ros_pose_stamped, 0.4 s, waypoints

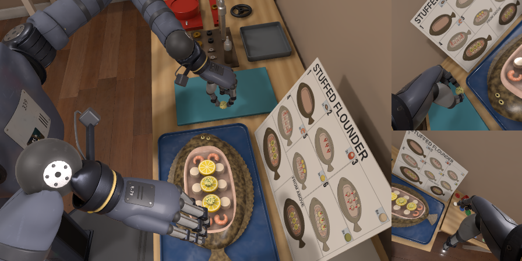R 458 -259 310, 0 0 -100, 100 0 0, 96, tips 15 -12 123, 21 106 124, 4 106 125, -13 107 122, -28 104 102. L 565 184 104, 0 0 -100, -99 15 0, 8, tips 16 -29 124, 15 -61 126, 7 -44 64, -10 -42 56, -22 -41 51. Base. Camera 565 -485 824, -9 62 -78, 99 0 -11
right_pose: {position: {x: 0.4581, y: -0.2594, z: 0.3102}, orientation: {x: -0.707, y: -0.707, z: 0.000, w: 0.000}}
right_gripper: {position: 0.0960}
right_thumb: {thumb_x: 0.0149, thumb_y: -0.0120, thumb_z: 0.1231}
right_index: {index_x: 0.0211, index_y: 0.1056, index_z: 0.1242}
right_middle: {middle_x: 0.0039, middle_y: 0.1063, middle_z: 0.1253}
right_ring: {ring_x: -0.0125, ring_y: 0.1067, ring_z: 0.1216}
right_little: {little_x: -0.0281, little_y: 0.1044, little_z: 0.1022}
left_pose: {position: {x: 0.5649, y: 0.1836, z: 0.1037}, orientation: {x: -0.652, y: 0.758, z: 0.001, w: 0.001}}
left_gripper: {position: 0.0085}
left_thumb: {thumb_x: 0.0156, thumb_y: -0.0294, thumb_z: 0.1241}
left_index: {index_x: 0.0154, index_y: -0.0613, index_z: 0.1256}
left_middle: {middle_x: 0.0067, middle_y: -0.0444, middle_z: 0.0636}
left_ring: {ring_x: -0.0103, ring_y: -0.0418, ring_z: 0.0560}
left_little: {little_x: -0.0216, little_y: -0.0413, little_z: 0.0512}
base: {forward: 0.0000, left: 0.0000, turn_left: 0.000}

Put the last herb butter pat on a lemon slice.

right_pose: {position: {x: 0.4580, y: -0.2593, z: 0.3101}, orientation: {x: -0.707, y: -0.707, z: 0.000, w: 0.000}}
left_pose: {position: {x: 0.5205, y: 0.0470, z: 0.1045}, orientation: {x: -0.651, y: 0.759, z: 0.001, w: 0.000}}
left_gripper: {position: 0.0000}
left_thumb: {thumb_x: 0.0166, thumb_y: -0.0404, thumb_z: 0.1214}
left_index: {index_x: 0.0168, index_y: -0.0510, index_z: 0.1222}
left_middle: {middle_x: 0.0066, middle_y: -0.0443, middle_z: 0.0634}
left_ring: {ring_x: -0.0100, ring_y: -0.0417, ring_z: 0.0564}
left_little: {little_x: -0.0212, little_y: -0.0411, little_z: 0.0517}
